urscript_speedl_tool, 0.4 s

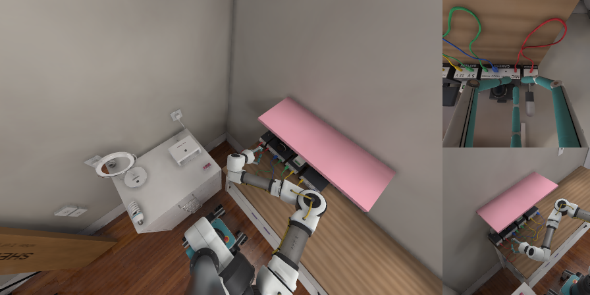R 251 884 431, 63 60 49, -32 -38 87, 23, tips 0 -20 200, 17 10 200, -12 6 199. Base. Camera 1758, 0 89 46, 100 0 0

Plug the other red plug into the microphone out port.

speedl(in_tool([-0.005, -0.012, -0.010, 0.00, 0.00, 0.00]), a=5)
rq_move(222)
set_thumb([0.000, 0.000, 0.000])
set_index([0.000, 0.000, 0.000])
set_middle([0.000, 0.000, 0.000])
set_base([0.000, 0.000, 0.000])
